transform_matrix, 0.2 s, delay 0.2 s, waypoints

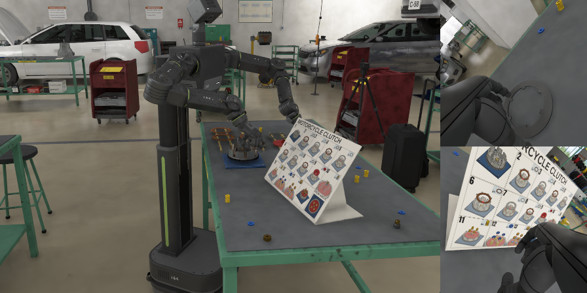R 454 -299 1007, 0 1 -100, 100 0 0, 20, tips 14 17 90, 14 62 92, 5 37 62, -8 34 56, -18 33 50. L 549 205 908, 1 1 -100, -96 -29 -1, 61, tips 13 11 103, 13 -90 103, 5 -37 62, -8 -34 55, -18 -33 50. Base. Camera 975 -1692 1504, -41 86 -31, 90 43 0
right matrix: -0.002 1.000 -0.003 0.454 1.000 0.002 0.005 -0.299 0.005 -0.003 -1.000 1.007; gripper: 0.020; thumb: 0.014 0.017 0.090; index: 0.014 0.062 0.092; middle: 0.005 0.037 0.062; ring: -0.008 0.034 0.056; little: -0.018 0.033 0.050
left matrix: 0.295 -0.956 0.007 0.549 -0.956 -0.295 0.005 0.205 -0.003 -0.008 -1.000 0.908; gripper: 0.061; thumb: 0.013 0.011 0.103; index: 0.013 -0.090 0.103; middle: 0.005 -0.037 0.062; ring: -0.008 -0.034 0.055; little: -0.018 -0.033 0.050
base: 0.000 0.000 0.000

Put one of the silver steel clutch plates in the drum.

right matrix: -0.002 1.000 -0.003 0.454 1.000 0.002 0.006 -0.299 0.006 -0.003 -1.000 1.008; gripper: 0.021; middle: 0.005 0.036 0.061; ring: -0.009 0.034 0.055
left matrix: 0.196 -0.981 -0.002 0.532 -0.980 -0.196 0.025 0.221 -0.025 -0.003 -1.000 0.945; gripper: 0.045; thumb: 0.013 -0.002 0.104; index: 0.013 -0.078 0.106; little: -0.018 -0.033 0.048
